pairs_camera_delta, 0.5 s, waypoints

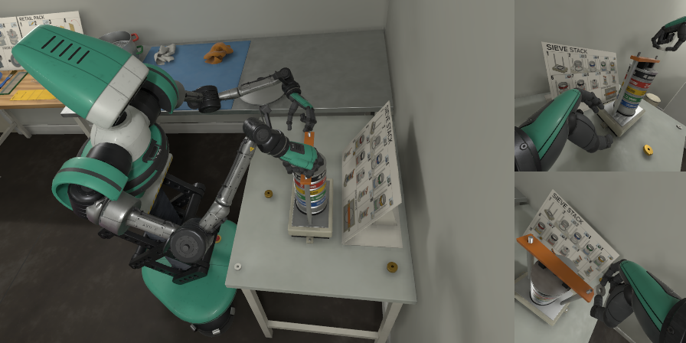R 131 4 990, 15 63 76, 99 -10 -11, 9, tips 18 30 106, 18 63 108, 6 45 62, -10 43 56, -22 42 50. L 153 -163 1333, -21 98 2, -83 -19 53, 52, tips 15 -13 124, 23 -80 126, 6 -80 125, -10 -40 66, -21 -39 59. Base. Camera 1113, -16 -63 -76

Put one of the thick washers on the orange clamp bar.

R: position x=+6 y=+2 z=+7 rotation rx=+0.1 ry=+0.6 rz=+0.1 grip=-9 thumb thumb_x=+0 thumb_y=+2 thumb_z=-1 index index_x=+1 index_y=-5 index_z=-2 middle middle_x=+0 middle_y=-1 middle_z=+1 ring ring_x=+0 ring_y=+0 ring_z=+0 little little_x=+1 little_y=-1 little_z=+0 | L: position x=+0 y=+0 z=+0 grip=+1 thumb thumb_x=+0 thumb_y=+1 thumb_z=+0 index index_x=+0 index_y=+0 index_z=+0 middle middle_x=+0 middle_y=+0 middle_z=+0 ring ring_x=+0 ring_y=+0 ring_z=-1 little little_x=+0 little_y=+0 little_z=+0 | base forward=+0 left=+0 turn_left=+0.0
